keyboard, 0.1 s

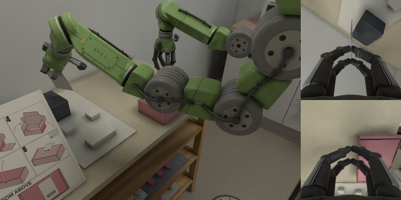R 65 477 951, -1 100 2, 75 2 -66, 0, tips 18 -6 146, 18 7 146, -18 5 146, -18 -8 146. L -337 377 729, -47 72 50, -30 41 -86, 0, tips 18 5 146, 18 -6 146, -18 -6 146, -18 5 146. Base. Camera 603, 1 57 82, 100 -1 0

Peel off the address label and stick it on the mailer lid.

L> d23 f2 w4 i2 q4
